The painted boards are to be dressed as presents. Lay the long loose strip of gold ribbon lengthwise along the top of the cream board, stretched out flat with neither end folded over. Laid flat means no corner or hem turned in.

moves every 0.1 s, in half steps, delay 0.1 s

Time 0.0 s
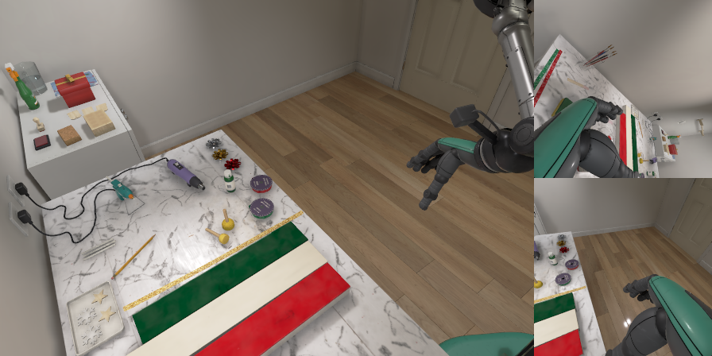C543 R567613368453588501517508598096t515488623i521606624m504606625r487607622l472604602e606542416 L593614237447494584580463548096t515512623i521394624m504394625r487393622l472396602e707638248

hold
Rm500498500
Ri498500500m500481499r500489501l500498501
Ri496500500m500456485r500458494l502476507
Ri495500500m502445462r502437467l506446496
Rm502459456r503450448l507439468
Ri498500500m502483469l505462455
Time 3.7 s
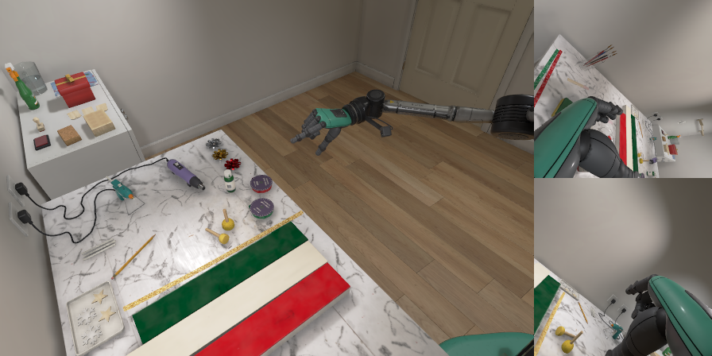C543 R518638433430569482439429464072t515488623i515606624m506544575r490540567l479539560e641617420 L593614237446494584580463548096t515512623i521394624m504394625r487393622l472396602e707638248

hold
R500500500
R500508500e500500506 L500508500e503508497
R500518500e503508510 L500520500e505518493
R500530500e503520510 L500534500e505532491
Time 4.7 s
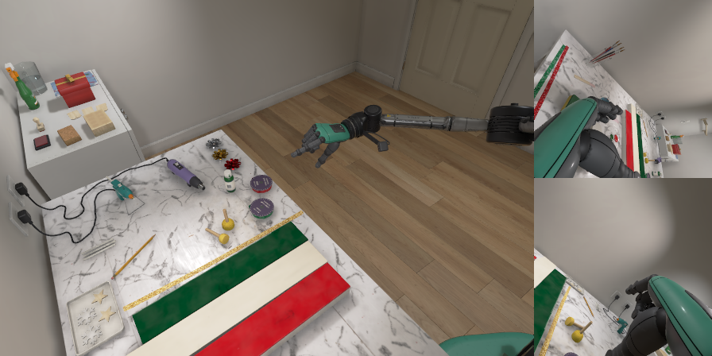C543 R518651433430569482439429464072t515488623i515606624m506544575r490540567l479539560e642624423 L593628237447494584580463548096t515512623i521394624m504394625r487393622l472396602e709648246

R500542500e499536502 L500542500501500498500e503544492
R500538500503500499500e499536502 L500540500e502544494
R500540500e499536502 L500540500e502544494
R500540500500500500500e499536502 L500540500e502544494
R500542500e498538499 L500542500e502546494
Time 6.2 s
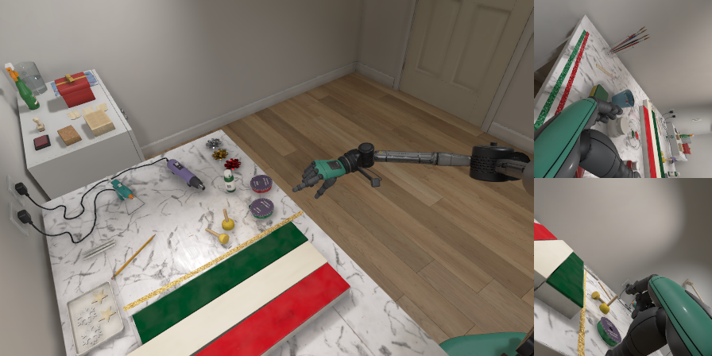C543 R518686433431570482439430463072t515488623i515606624m506544575r490540567l479539560e641656422 L593663237447495584579462548096t515512623i521394624m504394625r487393622l472396602e711686240

R502528501e502532501 L500526500499500502500e502544484
R500516500499500502500e501518503 L503514499e503530486
R500504500 Le503510491
L502496501
hold
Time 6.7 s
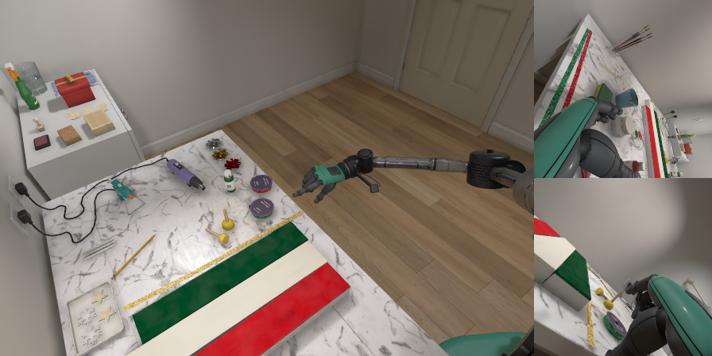C543 R518690433430569482439429463072t515488623i515606624m506544575r490540567l479539560e641660423 L593666236447494584580463548096t515512623i521394624m504394625r487393622l472396602e712693237

hold
hold
hold
Re498522489
R500502500e495540477
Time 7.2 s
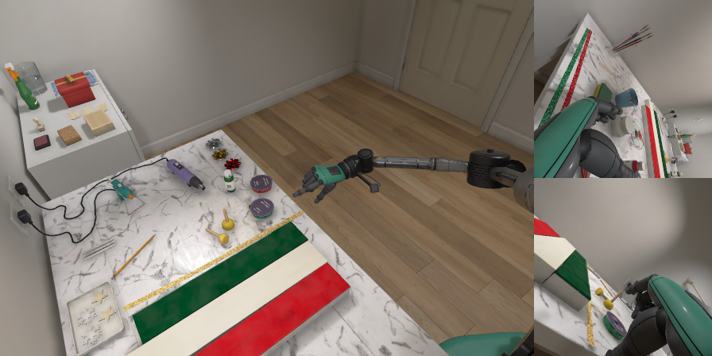C543 R518690433430569482440429463072t515488623i515606624m506544575r490540567l479539560e641661422 L593666237447494584580463548096t515512623i521394624m504394625r487393622l472396602e712692237

Re492550469
R501502498e489550466
R501504498e484550462
R501502498498500499500e478550460
R501502498e473548456
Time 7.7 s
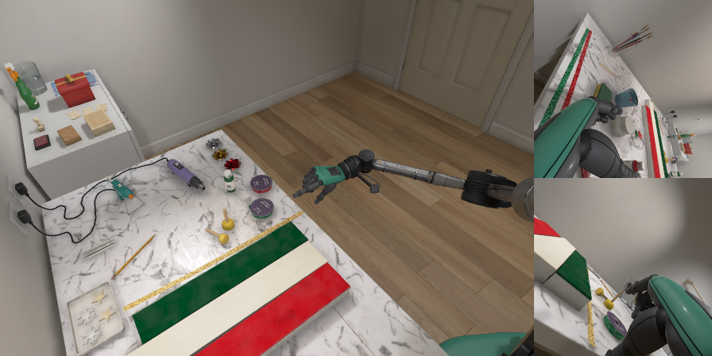C543 R518690433430569482440429464072t515488623i515606624m506544575r490540567l479539560e638674413 L593666237447494584580463548096t515512623i521394624m504394625r487393622l472396602e712692237

R499502497e469546455
R499502497e464540453
Re458538451
R501500498e463526459
Re480512480
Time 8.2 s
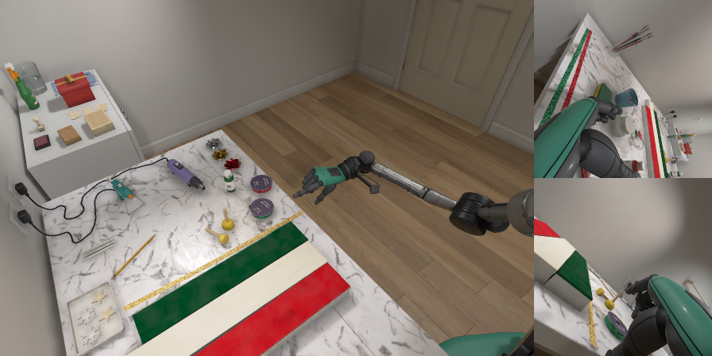C543 R518690433430569482439429464072t515488623i515606624m506544575r490540567l479539560e629684401 L593666237447494584580463548096t515512623i521394624m504394625r487393622l472396602e712692237

hold
R500500500
hold
Rt500502500i500499500
R500506500501498498500t500507502i500493502
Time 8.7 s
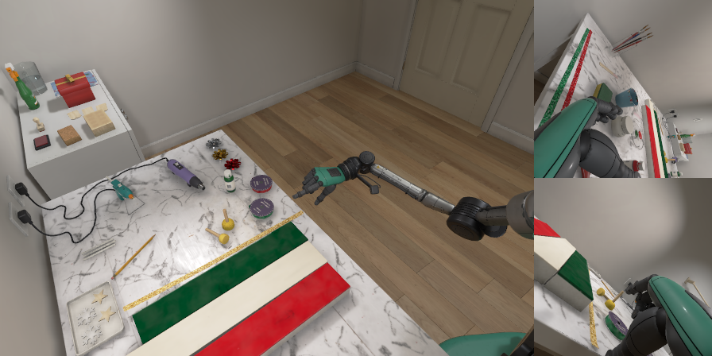C543 R518690433430569483439429464071t515488623i515605624m506544575r490540567l479539560e628684400 L593666237447494584580463548096t515512623i521394624m504394625r487393622l472396602e712692237

R500514500t500512501i500489501
R499518502t500515501i500485501
R497518501501500498500i500488500
R498520499t500509500i500495500
R498520499501500498500t500504500i500495500
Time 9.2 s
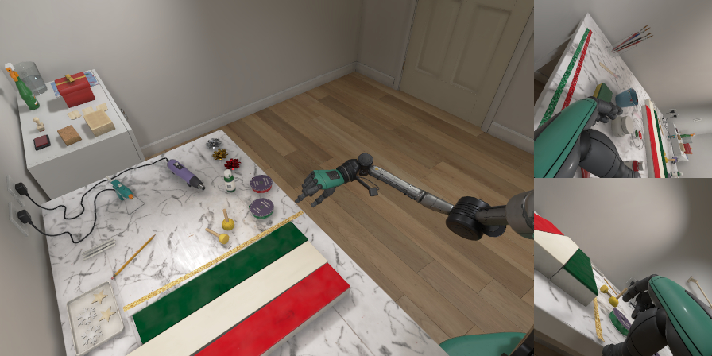C543 R518695433431570482439430463045t515506625i515588625m506544575r490540567l479539560e627684400 L593666237447494584580463548096t515512623i521394624m504394625r487393622l472396602e712692237

R500520500501500498500t500503500r500500499l500500499
R499518502t500513499i500485499m500500498r500500498l500500498
R500518500501500498500t500501500i500499500m500500499r500499500l500500499
R498518499r500500501l500500501
R498518499501500496500m500500501r500500501l500500501
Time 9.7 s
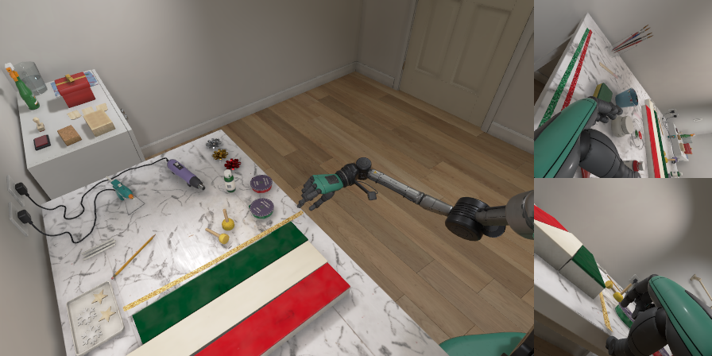C543 R518700433432571483438431463036t515511625i515582625m506544573r490540566l479539559e627684400 L593666237447494584580463548096t515512623i521394624m504394625r487393622l472396602e712692237

R499518502
R499518502503500499500
R500520500
R498518499501500498500
R500520500
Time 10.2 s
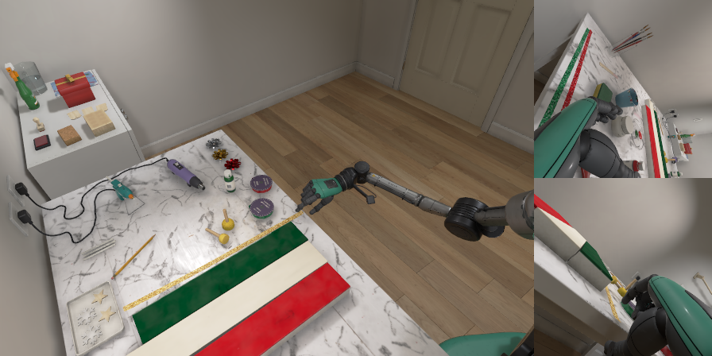C543 R517705434433573483437433462039t515509625i515584625m506544574r490540566l479539560e626684400 L593666237447494584580463548096t515512623i521394624m504394625r487393622l472396602e712692237

R500518500
R500518500
R500518500
R500516500
R500510500
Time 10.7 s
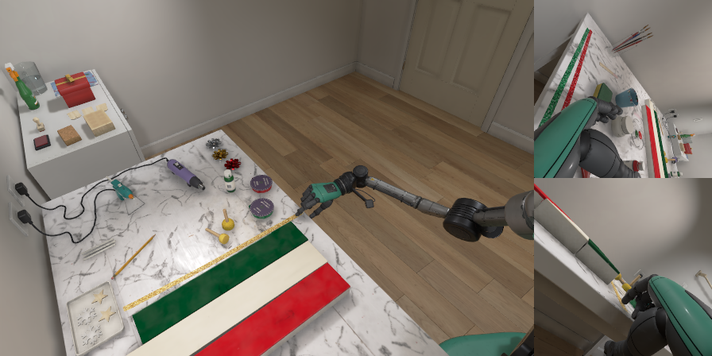C543 R517710434434573483436433462040t515509625i515584625m506544574r490540566l479539560e625684399 L593666237447494584580463548096t515512623i521394624m504394625r487393622l472396602e712692237

hold
L500500500
Ri500499500
hold
R505502504
R512502508i500498500
R521502514
R526502516i500497500
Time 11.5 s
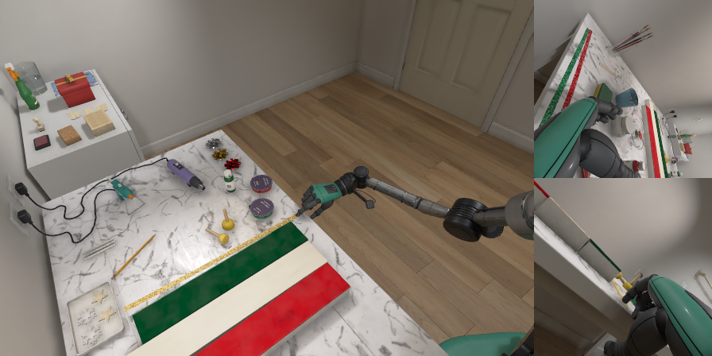C543 R519710435433573484436433462041t515509625i515586625m506544574r490540566l479539560e626684400 L593666237447494584580463548096t515512623i521394624m504394625r487393622l472396602e712692237

R528502516i500496500
R524502515
R516502510
R507502505i500496501
hold
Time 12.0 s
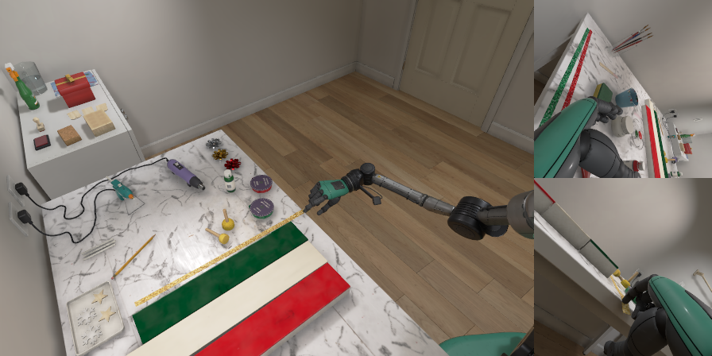C543 R524710438433573484436433462040t515509625i515584625m506544574r490540566l479539560e629684400 L593666237447494584580463548096t515512623i521394624m504394625r487393622l472396602e712692237

Ri500498500
hold
R498494499
R498488499
R498484499497500508500t500504500i500501500
R496486499492500516500
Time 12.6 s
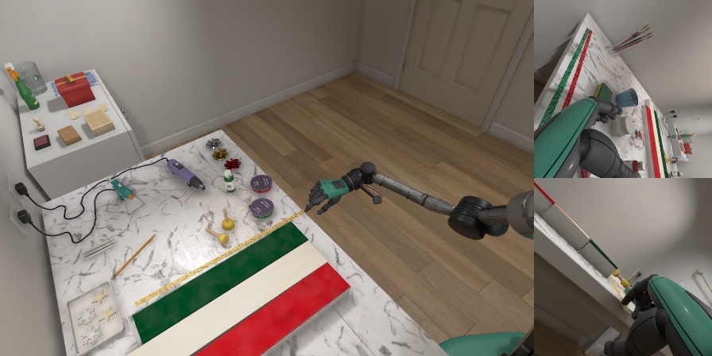C543 R524709438433573483436433462039t515509625i515582625m506544574r490540566l479539560e629684401 L593666237447494584580463548096t515512623i521394624m504394625r487393622l472396602e712692237

R494490498489500519500
R494492498486500521500t500505500
R495490496486500521500t499503500
R495490496488500521500t499504500
R493490495488500521500t500508500
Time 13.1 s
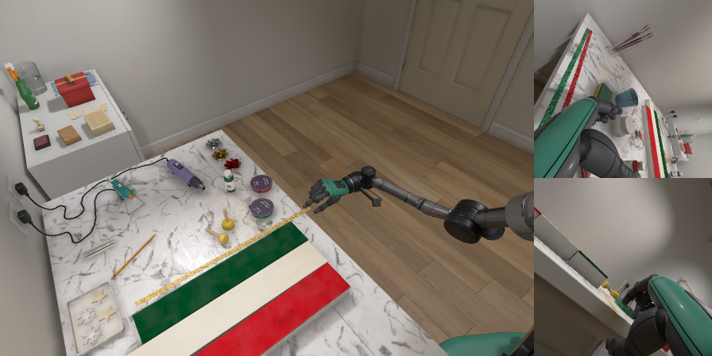C543 R523705437422557477450419470033t515515625i515583625m506544574r490540566l479539560e624685398 L593666237447494584580463548096t515512623i521394624m504394625r487393622l472396602e712692237

R492492497488500521500t500502500i500497500r500500499
R494494498491500514500i500499500r499500500
Rt500503500i500494500
R500498500i500489500
Ri500495500
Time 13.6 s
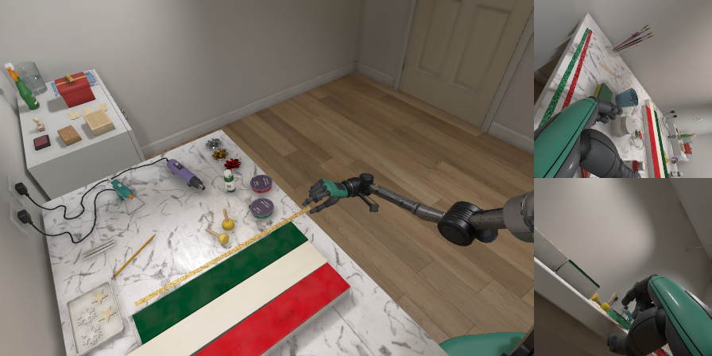C543 R521704437415546473460412476026t515520625i515579625m506544574r490540566l479539560e621685397 L593666237447494584580463548096t515512623i521394624m504394625r487393622l472396602e712692237

Rt500505500i500495500r501500500
Rt500505500i500494500
Rt500505500i500494500
Rt500506500i500494500
Rt500506500i500494500
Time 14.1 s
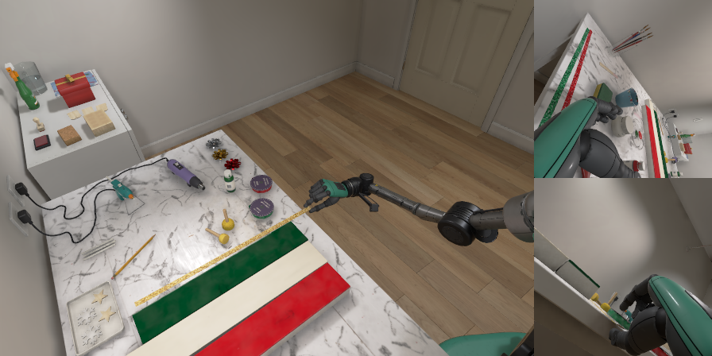C543 R521704437415546473460412475015t515526625i515570626m506544574r490540566l479539560e621685397 L593666237447494584580463548096t515512623i521394624m504394625r487393622l472396602e712692237

Rt500505500i500494500
Rt500506500i500494500
Rt500506500i501494500
Rt500506500i501494500
Rt500506500i501494500
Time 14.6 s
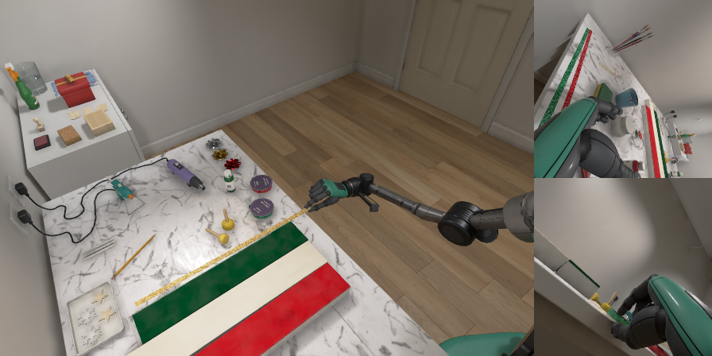C543 R521704437415546473460412475002t515535625i515561626m506544574r491540566l479539560e621685397 L593666237447494584580463548096t515512623i521394624m504394625r487393622l472396602e712692237

Rt500506500i501494500
Rt500507499i501494499
Rt500506499i501494499
Rt499506499i500494499
hold
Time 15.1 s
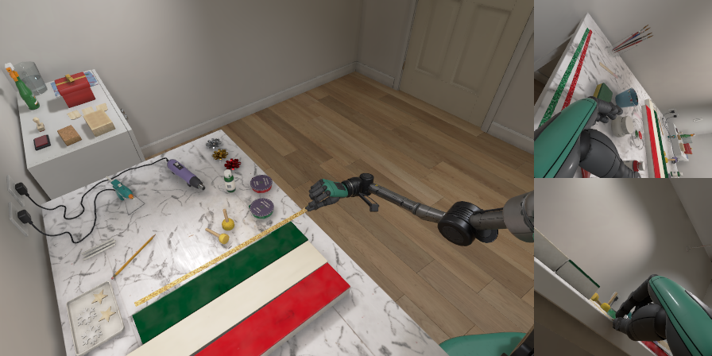C543 R521704437415546473460412475000t515542625i517555626m506544574r491540566l479539560e621685397 L593666237447494584580463548096t515512623i521394624m504394625r487393622l472396602e712692237

Rt500505498
Rt501510497i502490497m500500497r500500497l500500498
hold
Rm500500497r500500497l501500497
Rm500500497r499500498
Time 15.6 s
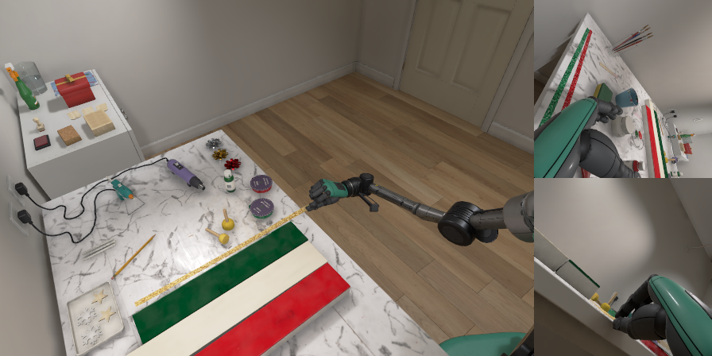C543 R521704437415546473460412475000t515541626i517553626m506544572r491540564l478539558e621685397 L593666237447494584580463548096t515512623i521394624m504394625r487393622l472396602e712692237

Rr499501498l500501498
Rm500500498
Rr500501499
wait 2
Rr500500499
hold
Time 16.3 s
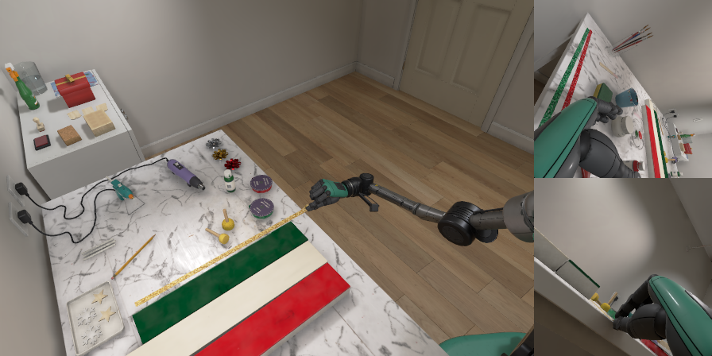C543 R521704437415546473460412475000t515541626i517553626m506544569r490541561l478540555e621685397 L593666237447494584580463548096t515512623i521394624m504394625r487393622l472396602e712692237

hold
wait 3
Rt501509498i501492498
Rt501503499i500498499m500500501r500500501l501500501
Rt501493499i499507500m500500504r500499503l501499503
Rt501487499i498514500m500500505r500498503
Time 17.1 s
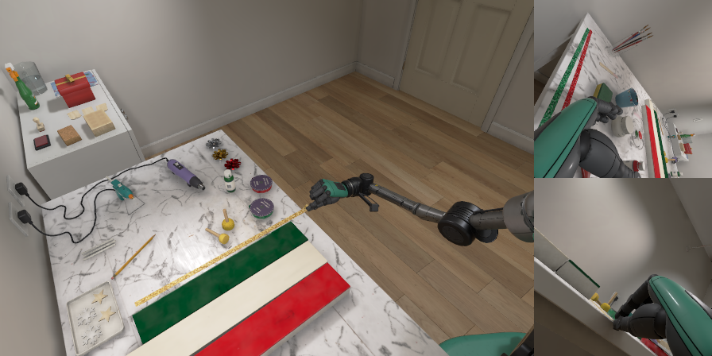C543 R521704437415546473460412475000t514540626i517551626m506544569r490541561l479540556e621685397 L593666237447494584580463548096t515512623i521394624m504394625r487393622l472396602e712692237

Rt501487498i498517500m500500504r500499503l500499503
Rt500491499i499511499r500500502
Ri499504499m500500501
Rr500501501
Rt500498500i500501500
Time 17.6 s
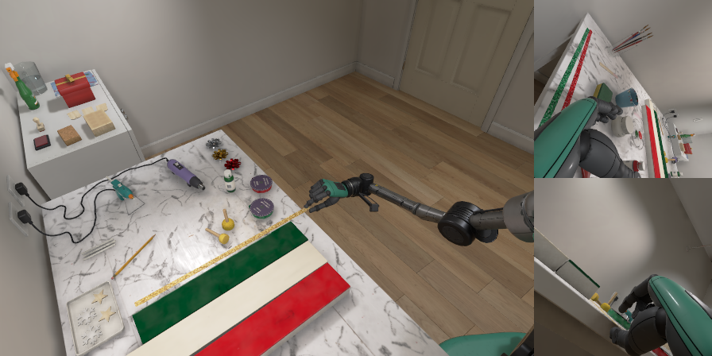C543 R521704437415546473460412475013t515527624i515566625m506544574r490540565l479539559e621685397 L593666237447494584580463548096t515512623i521394624m504394625r487393622l472396602e712692237

R499502504t500497500i500503500
R496504505
R495504509
R495500509t500501500i500499500
R496496505t500505499i500495499m500500499r500500499l500500499
R499494502t500503500i500498500m500499500r500500501l501500500
